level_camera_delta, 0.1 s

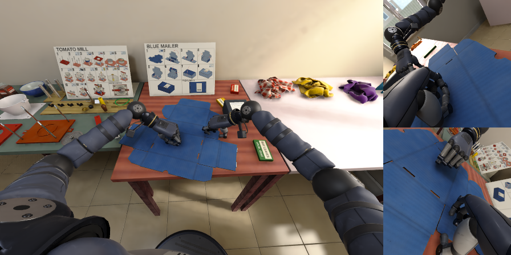R 108 525 443, -4 99 12, -97 -6 25, 25, tips 16 18 106, 16 74 108, 6 43 74, -10 40 66, -22 39 60. L -79 525 388, 24 97 -5, -94 24 25, 0, tips 17 -41 103, 20 -52 107, 6 -44 68, -10 -41 61, -21 -41 55. Base. Camera 524, 0 73 69, 100 0 0

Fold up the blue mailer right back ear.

R495495503501499505500t501501500i499502501m500500500r500500500l501500500 L500516499498500498500t501502502i500501500m500500500r500500500l500500500
